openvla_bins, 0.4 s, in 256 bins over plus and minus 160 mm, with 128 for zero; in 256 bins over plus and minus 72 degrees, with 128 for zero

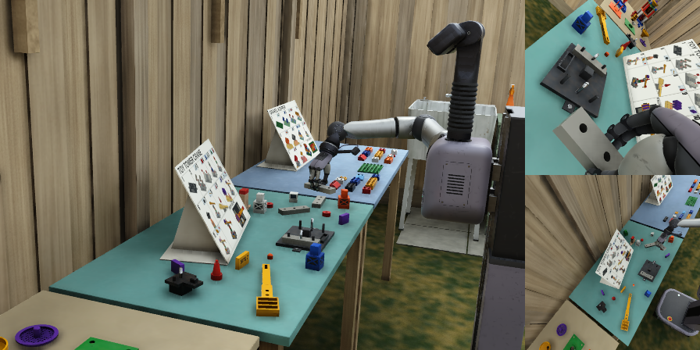R 192 39 2043, -4 97 25, -67 15 -72, 27, tips 13 19 104, 19 58 105, 6 58 105, -9 36 47. Base. Camera 651, 4 -97 -25

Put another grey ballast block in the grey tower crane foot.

111 150 54 129 103 122 38 128 128 128 128 128 128 128 128 128 128 128 128 128 128 128
